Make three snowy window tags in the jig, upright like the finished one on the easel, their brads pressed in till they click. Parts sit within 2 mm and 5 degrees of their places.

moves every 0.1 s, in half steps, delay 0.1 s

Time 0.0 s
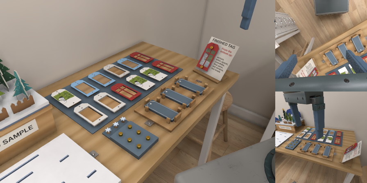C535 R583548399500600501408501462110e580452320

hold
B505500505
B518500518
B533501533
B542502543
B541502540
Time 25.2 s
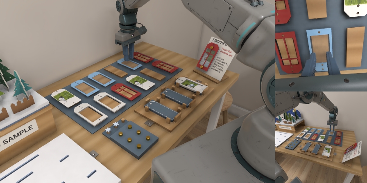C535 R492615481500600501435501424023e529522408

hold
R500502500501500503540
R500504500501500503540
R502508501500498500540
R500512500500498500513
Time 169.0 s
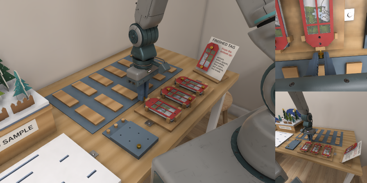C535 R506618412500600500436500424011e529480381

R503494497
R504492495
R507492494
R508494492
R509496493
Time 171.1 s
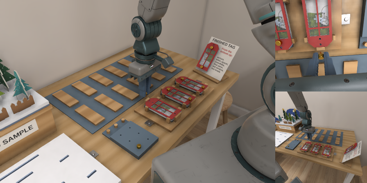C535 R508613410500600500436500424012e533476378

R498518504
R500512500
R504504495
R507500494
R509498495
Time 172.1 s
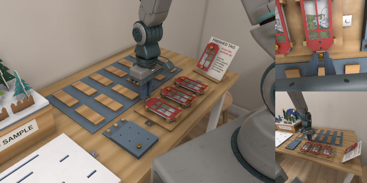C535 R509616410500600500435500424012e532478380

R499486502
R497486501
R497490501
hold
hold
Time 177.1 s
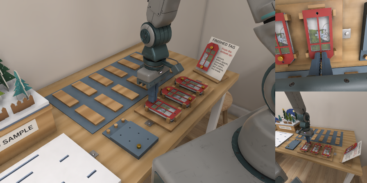C535 R514615405500600500435500424003e534475378

hold
R499518502
R499504502
R499496502
hold
hold
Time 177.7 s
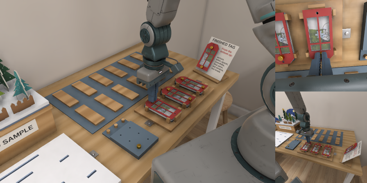C535 R514615405500600500435500424003e534475378

hold
R500492500500498500521
R500484496
R495480476
R487484453
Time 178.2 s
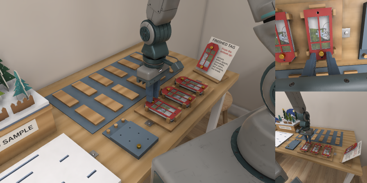C535 R514613405500600500436500424024e535474377

R479488431502502501500
R476492417
R476496410
R476498410
R476500410
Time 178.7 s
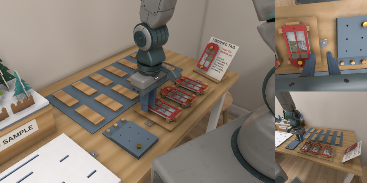C535 R509610387500600501435500424024e531469365

R476502412
R477506419
R480510429500500500500
R485512446
R491510464500502500500
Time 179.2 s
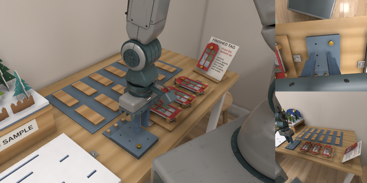C535 R503611365500600501435500424024e523468352

R494506482
hold
hold
hold
hold
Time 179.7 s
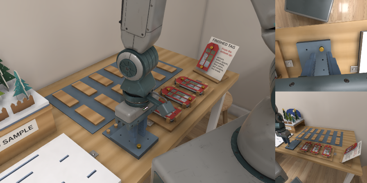C535 R501613360500600501434500425024e520469349

R501516498
R502532496
R502536496
R501528498
R501514498
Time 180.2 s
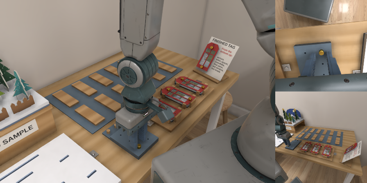C535 R502618359500600501434500425024e515473351

hold
hold
hold
R502500501500500500476
hold
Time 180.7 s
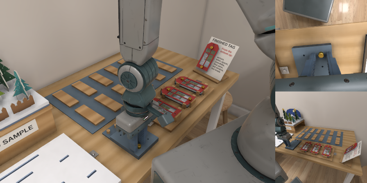C535 R502620359500600501434500425019e514474352

R500500500
hold
R500498500
R500480500
R503462503
R517452518
R533456535500498500500
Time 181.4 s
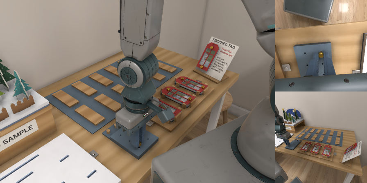C535 R502614359499600501434500425010e520469350

R552468558
R567480573
R575490581
R575498581500498500500
R570506576
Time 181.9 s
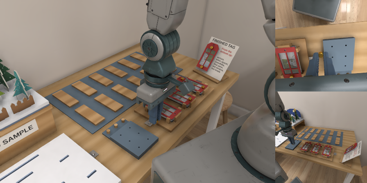C535 R518608377499600501435500424010e537465362

R561512568
R546516551
R530516532
R515510515
hold
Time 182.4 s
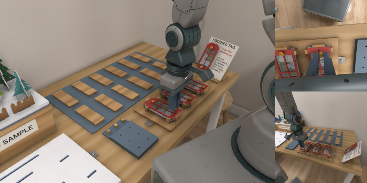C535 R530611390499600501436500423010e543467372

hold
hold
R500508500
R500514500
R499518502
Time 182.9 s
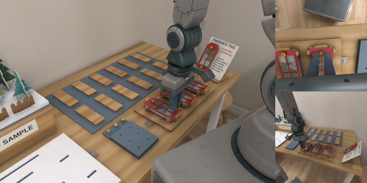C535 R531612391500600501436501424010e543468373

R500516500
R500514500
R500510500
R500506500
hold
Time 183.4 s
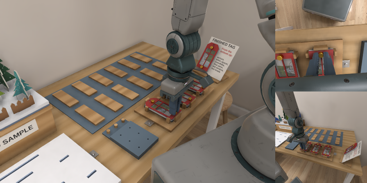C535 R531616391500600501436501424010e540471376

hold
R500500500
hold
hold
hold
R500500500500500500510
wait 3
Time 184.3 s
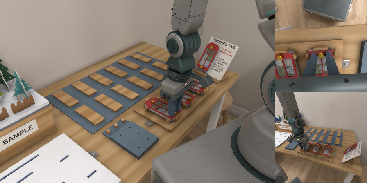C535 R531616391500600501436501424020e540471376

R500496500
R503488497498500499500
R506486496
R505490498
hold
hold
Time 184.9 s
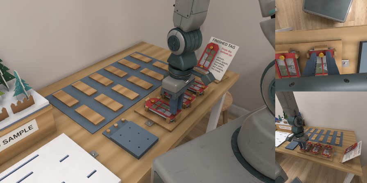C535 R532614391500600500435500424020e542469374

hold
R500500500500500500486
hold
hold
hold
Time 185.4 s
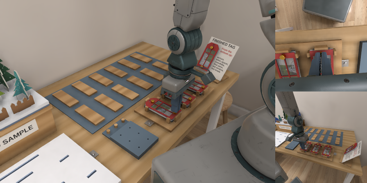C535 R532614391500600500436500424003e542469374

R500504500
R498510499498502499500
R498516499
R500518500
R500522500
R500526500
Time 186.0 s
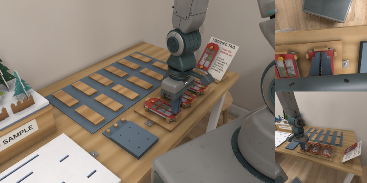C535 R531615390500600500435500424003e541470376

R500526500
R500528500
R500522500
R500508500
R500498500
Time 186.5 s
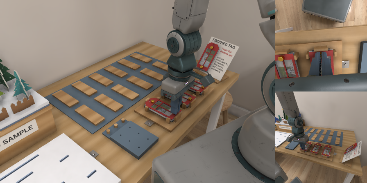C535 R531615390500600500435500424003e541471376

R500496500
hold
hold
hold
R500492500500500500540
R502484505500500500540
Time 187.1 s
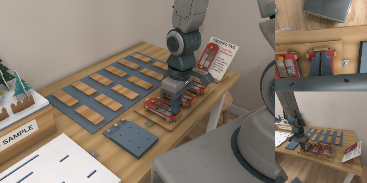C535 R531614390500600499435500424003e542470375

R509478536500500500540
R516480571501500503527
R522490598
R525500603500498500500
R519506586
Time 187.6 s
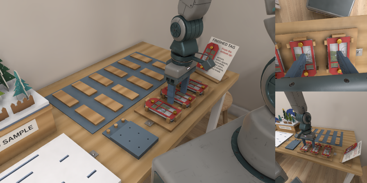C535 R535610406499600500435500424068e550469377

R512508559
R508506529
R503502510
hold
hold
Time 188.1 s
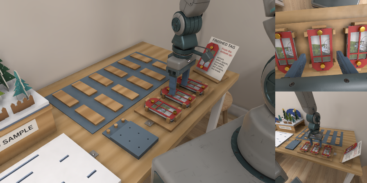C535 R538611417500600500435500424068e553473384

hold
R500512500502502501500
R500526500
R501532498502500501500
R500530500
